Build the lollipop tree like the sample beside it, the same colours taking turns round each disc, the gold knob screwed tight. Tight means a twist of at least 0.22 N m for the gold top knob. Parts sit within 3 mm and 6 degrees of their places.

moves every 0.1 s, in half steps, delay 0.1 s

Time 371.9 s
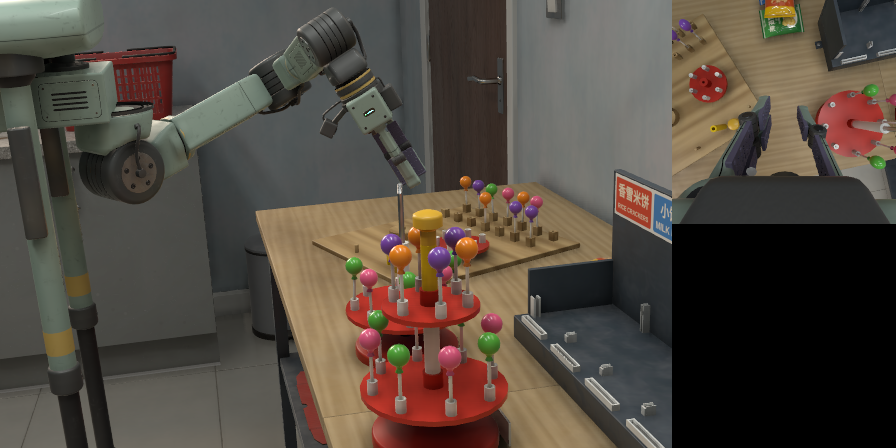C517 R527583590548588500498501400034e470554673

R555500597500484500500
R555502597500486500500
R555502597500486498500
R555504597500486498500
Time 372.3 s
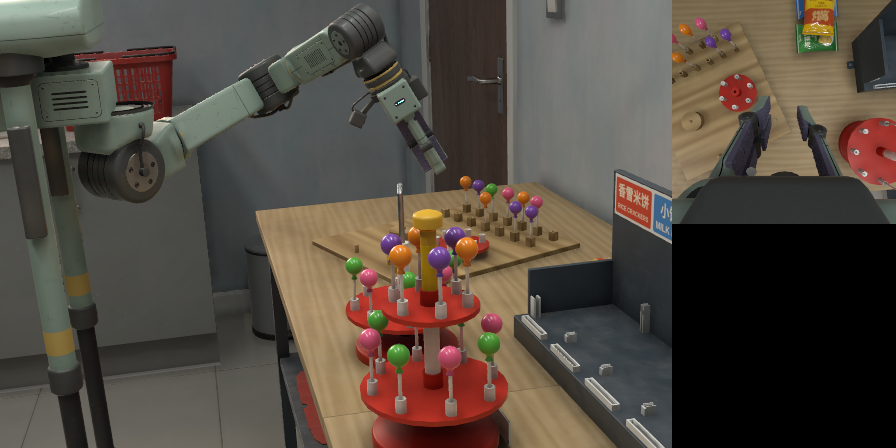C517 R539583611547588505509501400034e464557680

R553506597500484498500
R553508597502484498500
R555510597502486498500e492516511
R555510595500486498500e495518509
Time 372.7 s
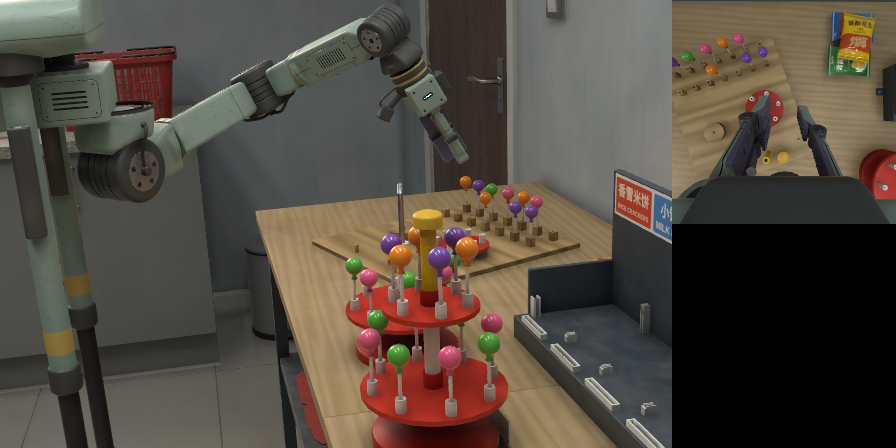C517 R550584632547588510520501402034e460559685

R553512597500484498500e497516507
R553514597500484498500
R553518593500486498500
R555520595502486498500
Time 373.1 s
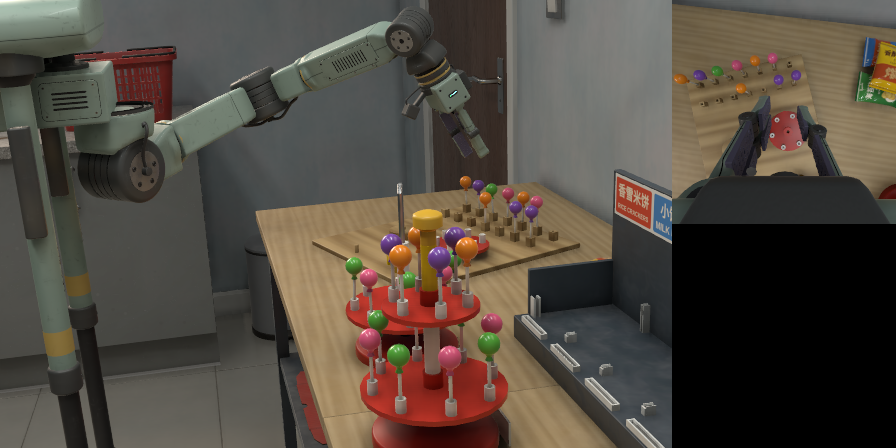C517 R562587652546587515530500405034e459563686

R555524593502486498500
R553530593502486498500
R552536589500486498500
R546548578500488498500
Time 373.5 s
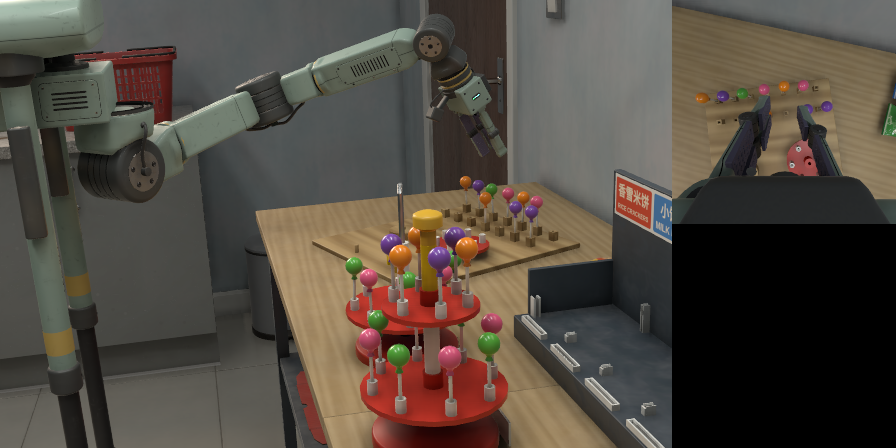C517 R571591669545587519538500408034e462565684

R535560559502490498500
R522560535502494498500
R510552515
R502534500
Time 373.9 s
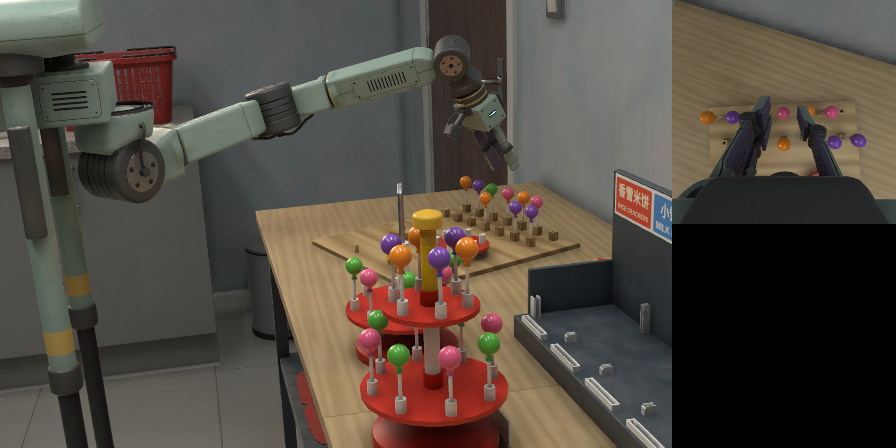C517 R580603685544587523546500411034e466570682

R499516496
hold
hold
R502512500
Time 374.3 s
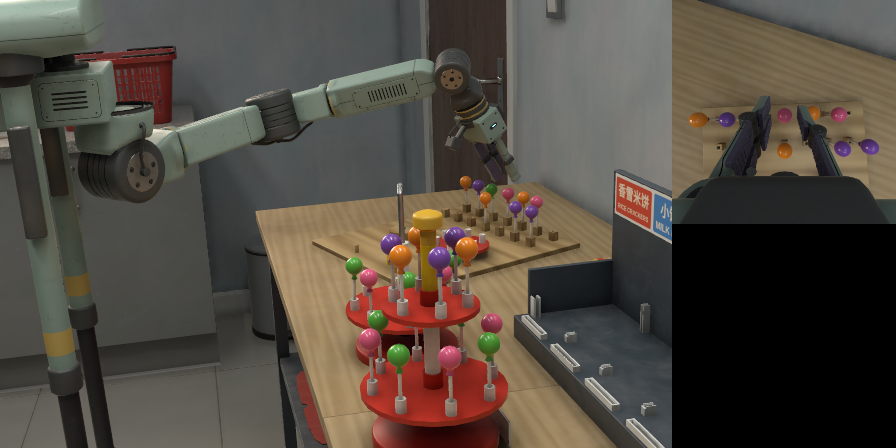C517 R580608686544587523546500411034e465572683

R502526502
R502538502e500526502
R502540500
R500536498
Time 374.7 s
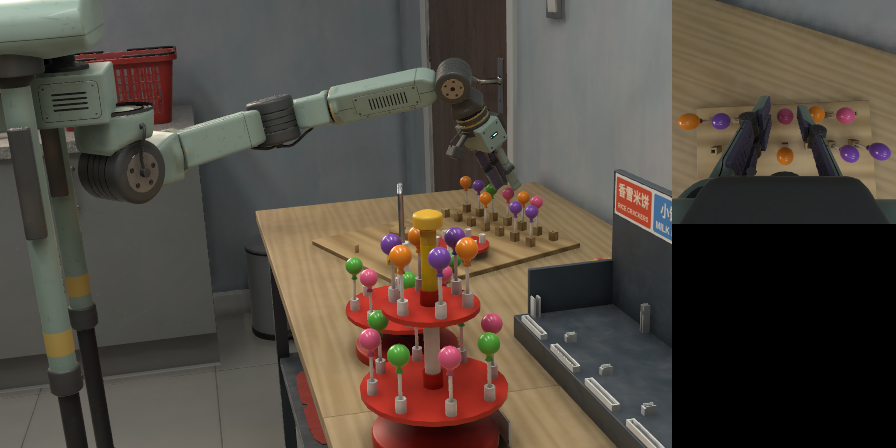C517 R581613686544587523546500411034e465575683

R500526500
R500516500
hold
hold
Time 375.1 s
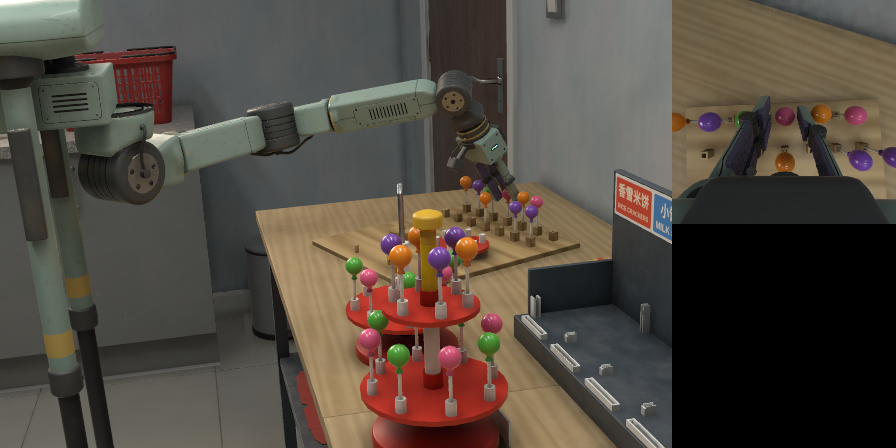C517 R581618686544587523546500411034e465578684

hold
R500500500500500500484
hold
hold
hold
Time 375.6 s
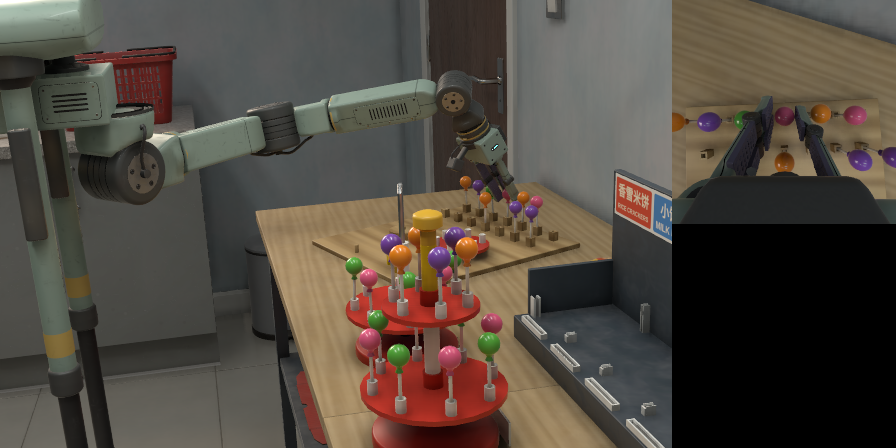C517 R581618686544587523546500411025e465578684

hold
hold
R500496500500500500495
R500478500
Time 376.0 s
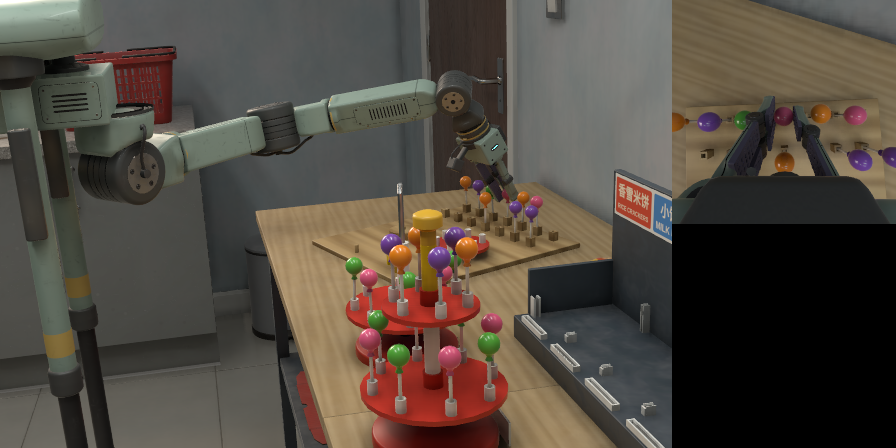C517 R581618686544587523546500411022e465578684

R498458498
R492440489500502500500
R486432476500504500500
R472434452500508500500
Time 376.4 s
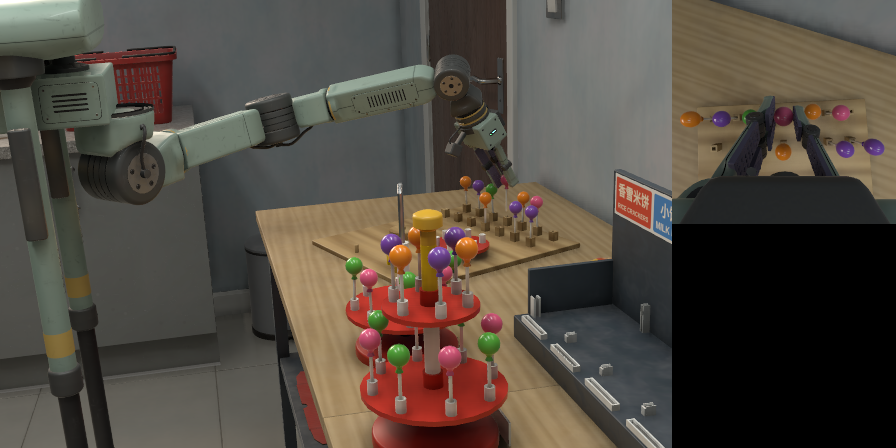C517 R580609684545587523545500411022e465574683

R459444427500512500500
R450456415500514500500e476486518
R448464411500516502500
R445470407498516502500
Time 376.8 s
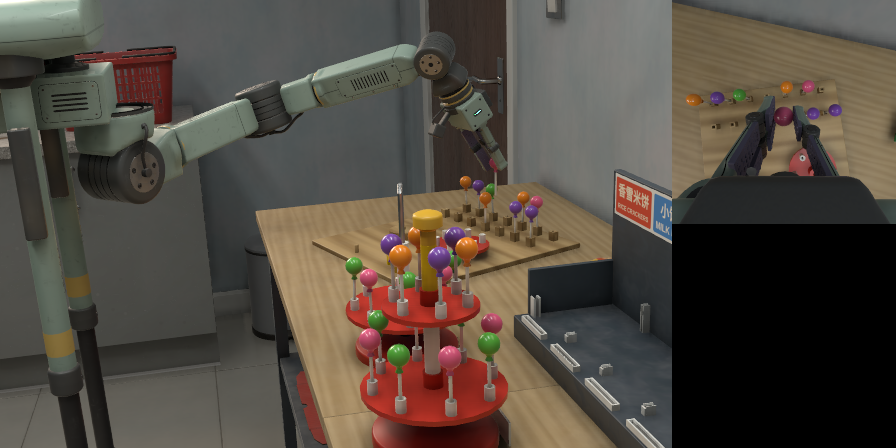C517 R571597669547586519537500407022e461569686

R445476407498516502500
R445478405498516502500
R443480404500516502500
R445482405500516500500e502494498
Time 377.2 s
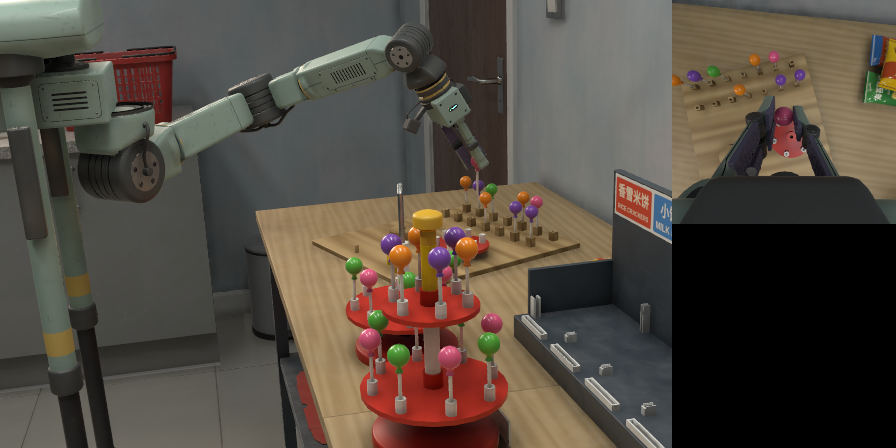C517 R559592649549586513526500404022e457566688

R445484405498516500500
R444486401498516502500
R445488403500516502500
R442488402500516500500
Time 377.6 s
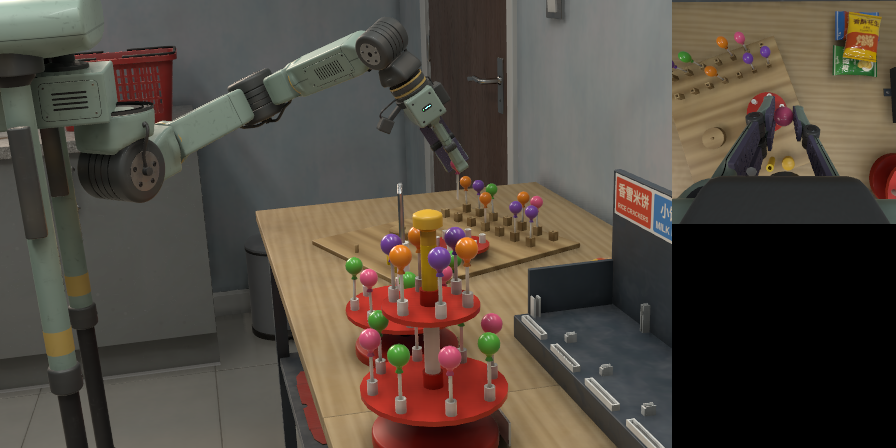C517 R549589632550586509517500401022e458563687

R442490402498516500500
R444492401498516502500
R444492401498516502500e530490471
R445494403500516500500e532490469
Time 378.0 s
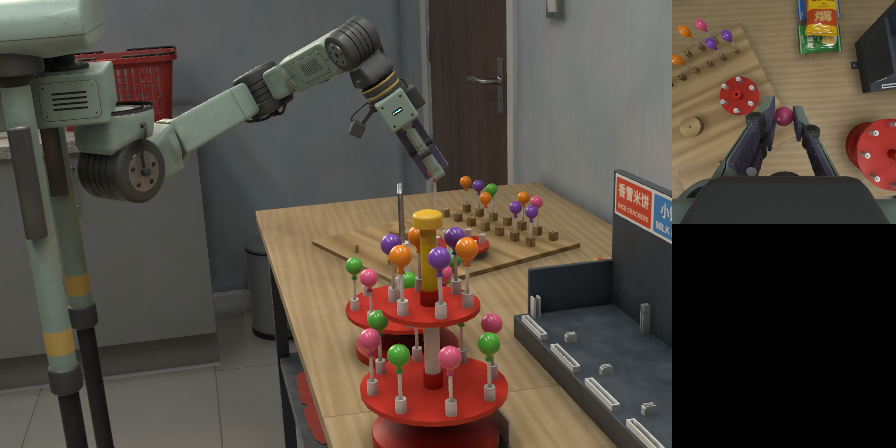C517 R536586609550586502504500400022e461560684

R443496404500516500500e533486465
R443496404500516502500e534482460
R443498404498516502500
R445500403498516500500
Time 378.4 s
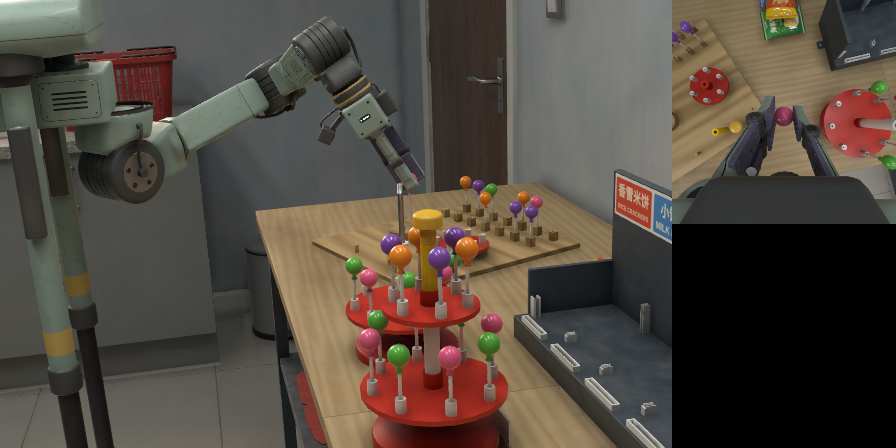C517 R524585588550586497493501400022e468556676

R445502403500516500500
R445506403500518500500
R445512407500516500500
R451522420498514502500
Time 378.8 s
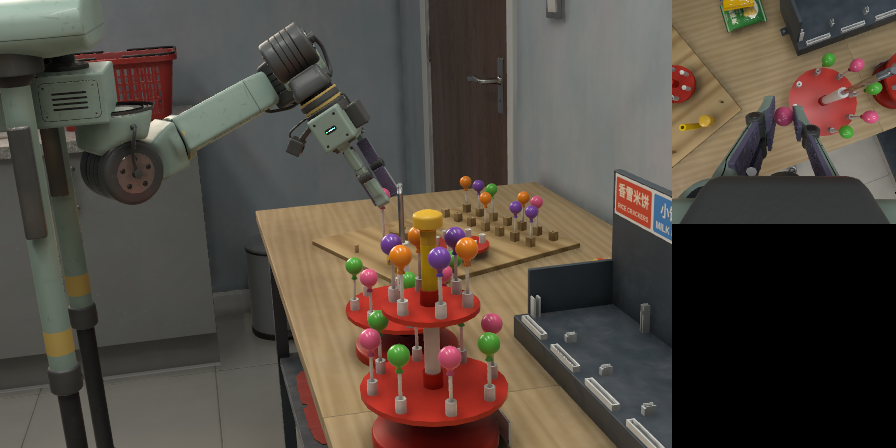C517 R514586571550586492482501402022e476552664

R462530439498510502500e528506455
R481536467498506500500e519516477
R494534489e509518495
R500522498
